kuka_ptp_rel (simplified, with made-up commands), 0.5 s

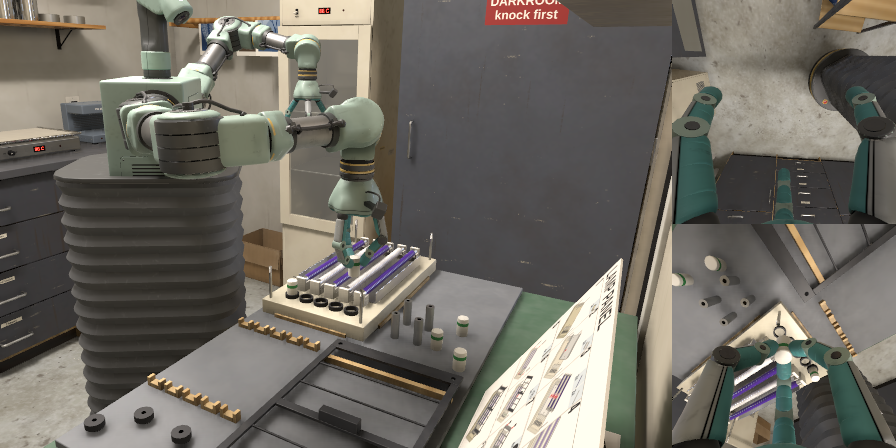R joints 98 72 -95 104 -123 112 9, 438 -433 1015, 0 0 -100, -97 23 0, 14, tips 0 -16 145, 12 7 145, -13 7 146. L joints -21 126 25 112 -87 93 -84, 393 376 1141, 0 0 -100, 0 -100 0, 142, tips 0 82 147, 71 -41 147, -71 -41 147. Torso joints 400. Base. Camera 309 -1301 1359, 10 95 -30, 99 -10 2

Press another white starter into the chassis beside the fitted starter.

R: PTP_REL {A1 -5.14, A2 1.44, A3 0.18, A4 19.89, A5 -0.56, A6 -5.85, A7 27.06}
R: GRIP(11.1)
R: SET_middle({middle_x 0.2, middle_y -0.9, middle_z -0.1})
L: PTP_REL {A1 -0.13, A2 0.13, A3 0.08, A4 -0.17, A5 0.09, A6 0.02, A7 -0.08}
